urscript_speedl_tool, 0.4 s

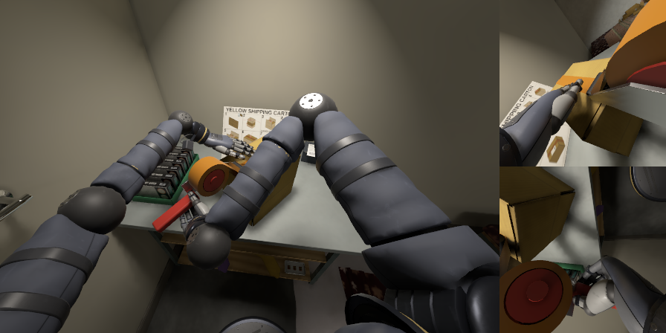R -163 391 298, -56 -1 83, 2 100 2, 17, tips 14 26 124, 21 57 125, 4 59 125, -13 62 122, -27 65 109. L -78 415 490, 16 99 3, -97 16 -19, 29, tips 55 -104 74, 26 -141 100, 4 -153 103, -18 -145 97, -40 -125 83. Base. Head -19 41. Camera 1398, 0 66 75, 100 0 0

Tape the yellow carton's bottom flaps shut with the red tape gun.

speedl(in_tool([0.000, 0.000, 0.000, 0.00, 0.00, 0.00]), a=5) # right
rq_move(250) # right
set_thumb([0.004, 0.001, 0.000]) # right
set_index([0.000, 0.000, 0.000]) # right
set_middle([0.000, 0.000, 0.000]) # right
set_ring([0.000, 0.000, 0.000]) # right
set_little([0.000, 0.000, 0.000]) # right
speedl(in_tool([0.000, -0.015, 0.041, -0.03, 0.01, 0.00]), a=5) # left
rq_move(179) # left
set_thumb([0.000, 0.000, 0.000]) # left
set_index([0.000, 0.000, 0.003]) # left
set_middle([0.000, 0.000, -0.003]) # left
set_ring([0.000, 0.000, 0.000]) # left
set_little([0.000, 0.000, 0.000]) # left
set_base([0.000, 0.000, 0.000])
set_head([0.00, 0.00])
